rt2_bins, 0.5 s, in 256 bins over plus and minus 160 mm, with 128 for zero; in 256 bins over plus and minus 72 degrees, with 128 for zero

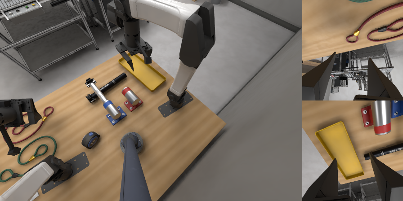R 257 -206 172, 1 4 -100, -5 100 4, 75. L 310 313 110, 58 -16 -80, 44 89 15, 75. Camera -108 -33 624, 37 -24 -90, -54 -84 0

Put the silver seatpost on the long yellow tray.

0 157 174 124 137 119 174 142 128 128 128 128 128 128 0
